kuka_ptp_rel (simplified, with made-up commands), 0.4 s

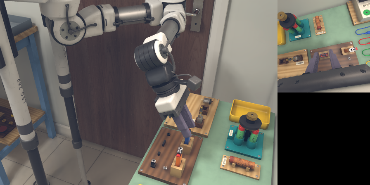R joints -37 90 88 135 119 89 -86, 645 -195 93, 49 -10 -86, -20 -98 0, 31. Torso joints 615. Camera 633 -784 606, -17 81 -57, 98 20 0

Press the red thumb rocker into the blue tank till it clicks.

PTP_REL {A1 0.00, A2 -0.26, A3 -3.35, A4 -2.65, A5 -6.82, A6 0.65, A7 1.31}
